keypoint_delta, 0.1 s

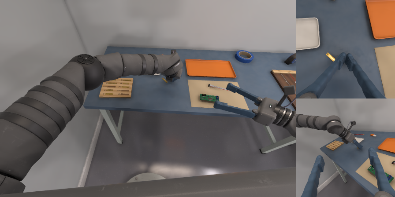R 300 430 326, -75 18 63, 66 14 74, 124. L 140 588 570, 18 85 49, 94 0 -34, 0. Camera 617, 0 81 59, 100 0 0

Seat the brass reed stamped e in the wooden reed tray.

R500500500 L494510507504501498496501501
